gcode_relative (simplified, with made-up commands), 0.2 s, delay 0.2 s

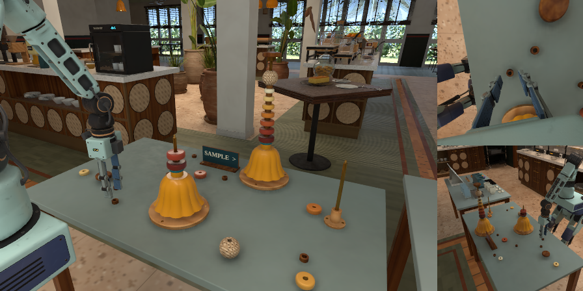R 418 186 60, 0 0 -100, 96 27 0, 44. Base. Camera -106 -493 524, 81 44 -38, 48 -88 0

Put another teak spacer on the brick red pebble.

G91 G1 X0.0 Y0.1 Z-8.1
